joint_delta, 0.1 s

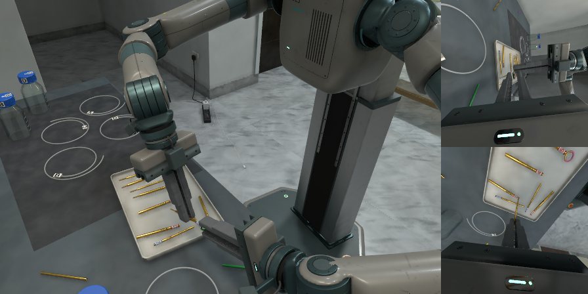R joints 77 1 -83 80 -94 76 -28, 572 194 885, -9 33 -94, -97 -26 0, 4. L joints 30 67 -45 103 137 -47 8, 554 263 902, 24 -91 -34, 9 -33 94, 15. Torso joints 691. Base. Camera 736 648 1425, -38 -70 -61, -88 48 0

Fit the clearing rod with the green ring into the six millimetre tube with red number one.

R500500500500500500500496 L499500500501500501500500 B500500500
